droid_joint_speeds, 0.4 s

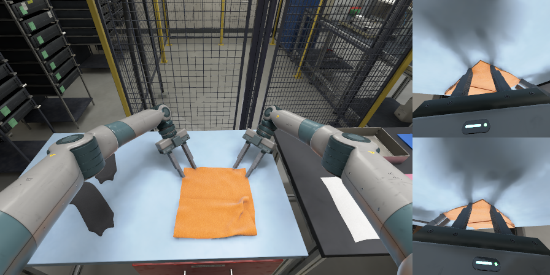R joints 67 22 -83 39 -65 92 60, 649 -172 869, -45 49 -74, -74 -68 0, 53. L joints 68 12 -83 43 107 -87 -111, 656 56 869, -41 -38 -83, 67 -74 1, 53. Torso joints 815. Base. Camera 137 -3 1545, 73 -3 -69, -4 -100 0

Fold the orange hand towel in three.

[-0.01, 0.01, 0.00, 0.06, 0.00, -0.02, 0.06, 0.70, -0.01, 0.00, 0.00, 0.05, -0.01, 0.02, 0.05, 0.71, 0.000, 0.000, 0.000, 0.000]
